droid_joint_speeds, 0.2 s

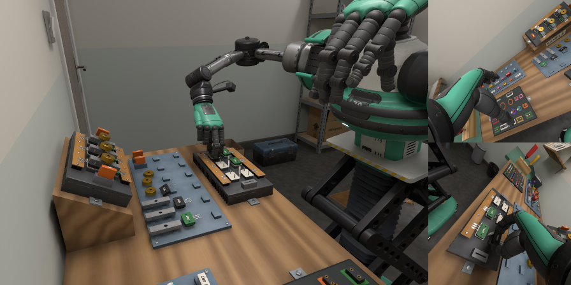R joints 111 69 -110 110 122 -56 -62, 450 -192 58, 5 1 -100, 3 100 1, 32, tips 15 23 124, 24 69 125, 6 70 125, -10 42 56, -22 42 51. L joints 128 71 -78 121 90 -95 50, 432 243 319, 0 0 -100, -100 0 0, 96, tips 15 12 123, 21 -106 124, 4 -106 125, -13 -107 122, -28 -104 102. Torso joints 222. Base. Camera 736 500 387, -36 -85 -38, -92 39 0

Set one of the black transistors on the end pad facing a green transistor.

[-0.04, -0.01, -0.01, -0.01, -0.01, 0.03, -0.02, 0.82, 0.000, 0.000, 0.000, 0.000, 0.000, 0.000, 0.000, 0.000, 0.000, 0.000, 0.000, 0.000, 0.000, 0.000, 0.000, 0.00, 0.00, 0.00, -0.01, 0.00, 0.00, 0.00, 0.00, 0.000, 0.000, 0.000, 0.000, 0.000, 0.000, 0.000, 0.000, 0.000, 0.000, 0.000, 0.000, 0.000, 0.000, 0.000, 0.000, 0.000, 0.000, 0.00]
